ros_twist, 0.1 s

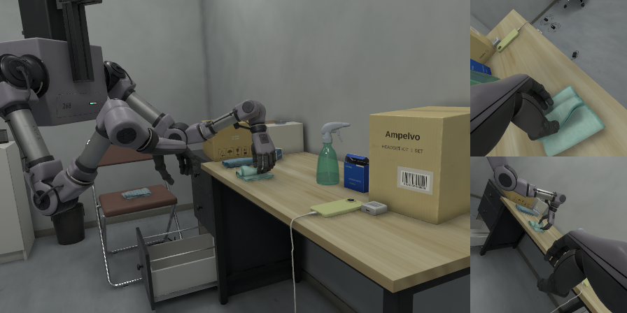R 469 -118 877, 12 29 -95, 36 88 31, 36, tips 15 22 124, 23 73 126, 5 72 125, -13 73 122, -34 73 110. L 581 342 789, -20 26 -95, -57 75 33, 31, tips 15 -24 124, 23 -70 125, 5 -69 125, -13 -69 122, -33 -70 109. Base. Camera 917 -978 1108, -30 93 -19, 95 30 -6

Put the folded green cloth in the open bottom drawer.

right_twist: {linear: {x: 0.000, y: 0.000, z: 0.000}, angular: {x: 0.00, y: 0.00, z: 0.00}}
right_gripper: {position: 0.036}
right_thumb: {thumb_x: 0.000, thumb_y: 0.000, thumb_z: 0.000}
right_index: {index_x: 0.000, index_y: 0.000, index_z: 0.000}
right_middle: {middle_x: 0.000, middle_y: 0.000, middle_z: 0.000}
right_ring: {ring_x: 0.000, ring_y: 0.000, ring_z: 0.000}
right_little: {little_x: 0.000, little_y: 0.000, little_z: 0.000}
left_twist: {linear: {x: 0.017, y: -0.020, z: 0.002}, angular: {x: -0.48, y: -0.39, z: 0.04}}
left_gripper: {position: 0.031}
left_thumb: {thumb_x: 0.000, thumb_y: 0.000, thumb_z: 0.000}
left_index: {index_x: 0.000, index_y: 0.000, index_z: 0.000}
left_middle: {middle_x: 0.000, middle_y: 0.000, middle_z: 0.000}
left_ring: {ring_x: 0.000, ring_y: 0.000, ring_z: 0.000}
left_little: {little_x: 0.000, little_y: 0.000, little_z: 0.000}
cmd_vel: {linear: {x: 0.000, y: 0.000}, angular: {z: 0.00}}
